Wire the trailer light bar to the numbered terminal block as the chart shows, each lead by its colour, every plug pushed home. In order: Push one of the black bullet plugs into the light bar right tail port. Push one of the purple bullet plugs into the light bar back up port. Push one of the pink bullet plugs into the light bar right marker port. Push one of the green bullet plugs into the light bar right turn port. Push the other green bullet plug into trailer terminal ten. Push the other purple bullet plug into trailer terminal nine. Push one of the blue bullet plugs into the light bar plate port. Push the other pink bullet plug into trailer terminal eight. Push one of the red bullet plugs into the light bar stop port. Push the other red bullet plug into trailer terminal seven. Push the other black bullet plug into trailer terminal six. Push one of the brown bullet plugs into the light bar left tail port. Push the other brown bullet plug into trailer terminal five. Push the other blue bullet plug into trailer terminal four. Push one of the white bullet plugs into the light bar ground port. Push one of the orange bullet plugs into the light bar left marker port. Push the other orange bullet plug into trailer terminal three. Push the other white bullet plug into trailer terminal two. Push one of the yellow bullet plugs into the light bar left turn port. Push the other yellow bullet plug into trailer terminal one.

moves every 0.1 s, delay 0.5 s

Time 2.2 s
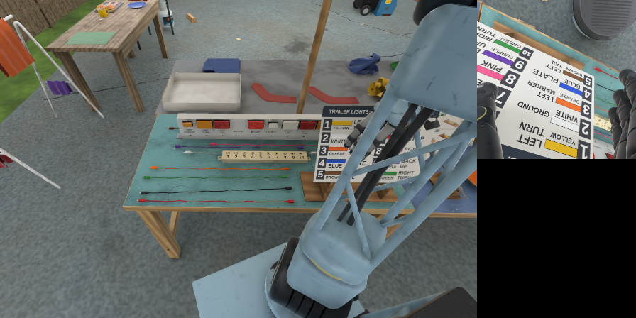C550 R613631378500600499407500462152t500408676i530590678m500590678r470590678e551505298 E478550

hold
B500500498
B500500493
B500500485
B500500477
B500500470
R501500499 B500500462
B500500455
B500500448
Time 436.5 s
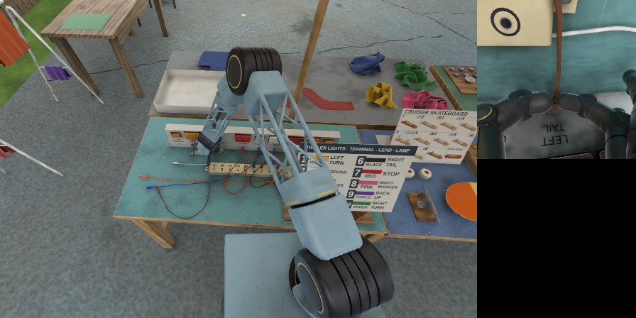C557 R461759432486590541401485501004t500483657i530594677m500510661r470594677e511592377 E498557

R500500507
R500500506
hold
hold
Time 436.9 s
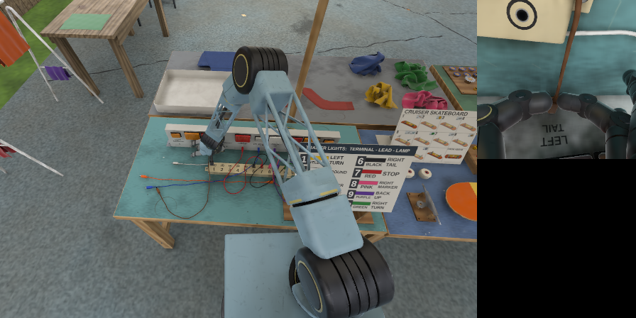C557 R461760432483590541402485491005t500483658i530594677m500511661r470594676e515593378 E498557

R500500501500497500500m500483490
R500500501500494500500t500507496i500507496m500489492r500507497
R499500502500494500500t500500499i500517491m500501497r500517491
R499500502t500494500i500528482m500510499r500522487
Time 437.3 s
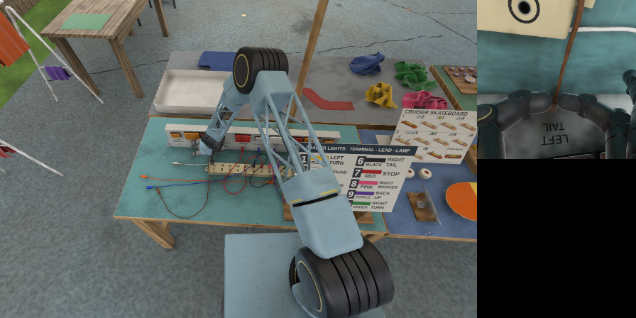C557 R461760433483590541402485491004t500482658i530594677m500510661r470595676e516593379 E498557

Rt500493501m500512500
Rt500493501i500512491m500512501r500515488
Rt500496500i500505495m500505500r500510492
Rt500499500m500501500
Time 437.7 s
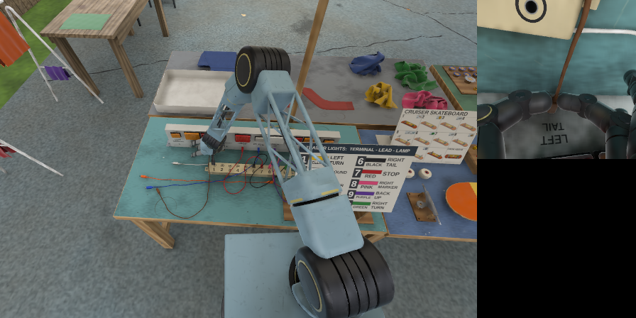C557 R462760433481589540402485486005t500482658i530598675m500511661r470598675e517593379 E498557

Ri500503497
R501494497500499499500i500503497m500499500
R503483492499498498500i500503497
R503469487498497497500i500503497
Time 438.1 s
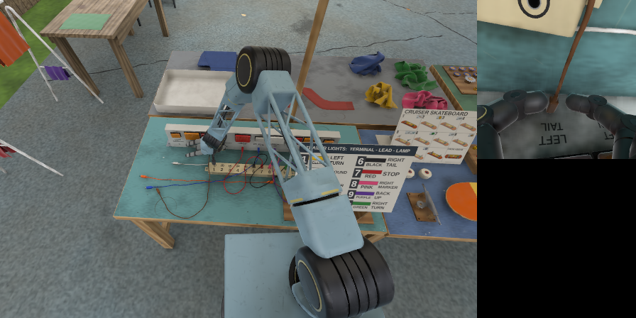C557 R461760433480589540402485485023t500476658i530623659m500523660r470620661e518593379 E498557

R502457484498496495500i500503497
R497456481498495494500i500503497e462450464
R489465477498496494500i500503497e458460463
R485477474498497495500i500503497e453472463
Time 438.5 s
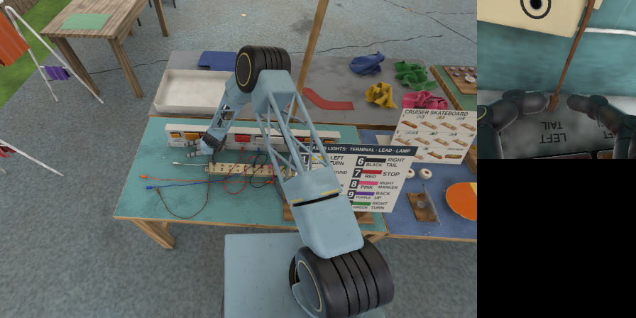C557 R462758433480590540402486484023t500476658i530620661m500522660r470625657e517592378 E498557

R483482474498497495500i500504497e447478459
R483484474498496495500e446482457
R484486476499497496500e447486455
R485489477499497496500i500505496e448490454
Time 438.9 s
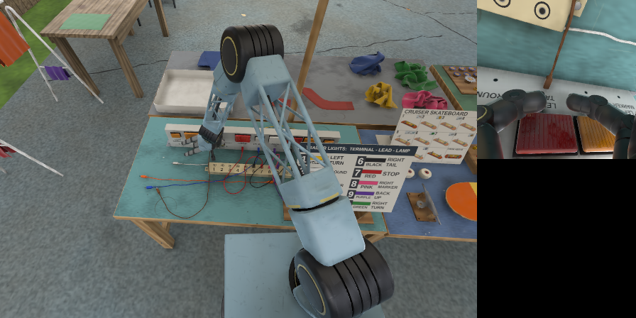C557 R462743426483592537403491478023t500476658i530618663m500522660r470625657e509576370 E498557

R486490478499497496500i500505496e452494455
R490492486i500504496
hold
Ri500503497
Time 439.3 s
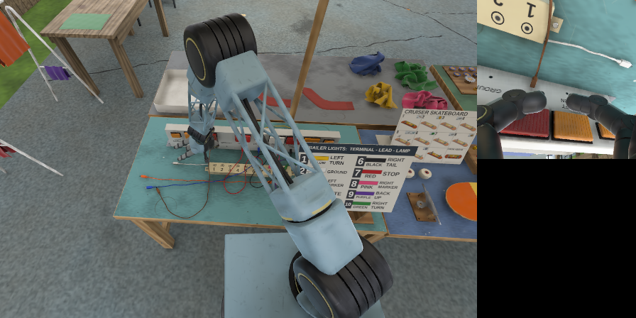C557 R455735416487593534404496473023t500476658i530619662m500522660r470625657e493566356 E498557

Ri500503497
hold
R500500499
hold
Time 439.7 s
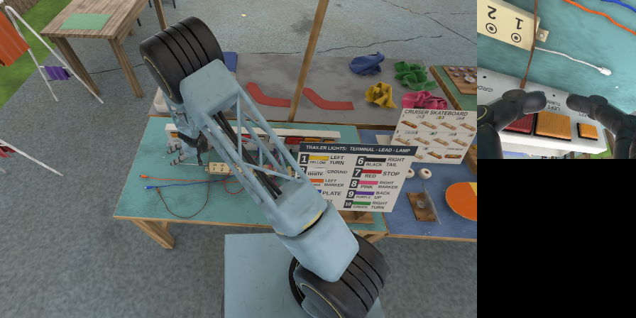C557 R451731409489594533404499471023t500476658i530622659m500522660r470625657e478562342 E498557

Ri500503497
R501500499
hold
R501500500i500503497
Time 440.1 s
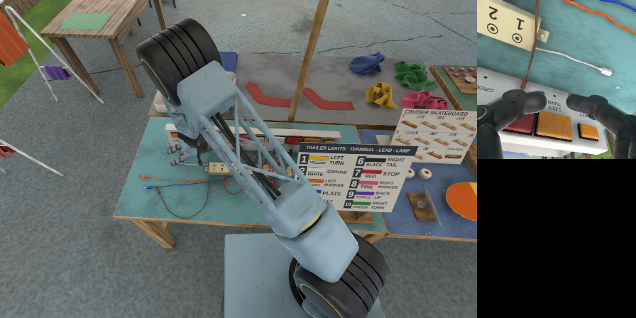C557 R451732409490594533404500471023t500476658i530621660m500522660r470625657e477562340 E498557

hold
Ri500503497
Ri500503497
Ri500506494
